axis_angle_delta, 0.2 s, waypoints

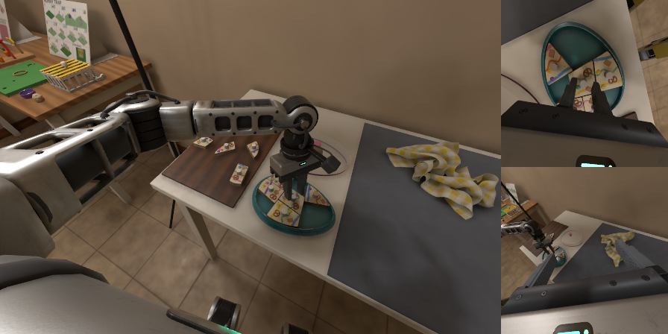R 325 -406 385, 75 49 -44, 54 -84 0, 110. L 412 -6 55, -17 -16 -97, -68 74 0, 28. Base. Head 17 49. Camera 114 23 476, 62 19 -76, 29 -96 0

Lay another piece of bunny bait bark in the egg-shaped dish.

right position: 0.0 0.0 0.0
left position: 1.1 2.4 3.2; rotation: -0.19 0.27 0.94 4.8; gripper: 5.6
base: 0.0 0.0 0.0
head: -0.1 0.0
